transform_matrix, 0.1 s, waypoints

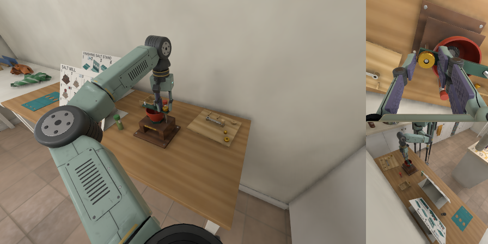R 770 87 180, 1 -1 -100, 17 98 -1, 36. Base. Camera 241 1 534, 76 1 -64, 1 -100 0
matrix: -0.985 0.173 0.015 0.770 0.172 0.985 -0.009 0.087 -0.016 -0.007 -1.000 0.180; gripper: 0.036
base: 0.000 0.000 0.000

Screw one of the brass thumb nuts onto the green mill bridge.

matrix: -0.881 -0.473 0.010 0.770 -0.473 0.881 -0.005 0.087 -0.007 -0.009 -1.000 0.180
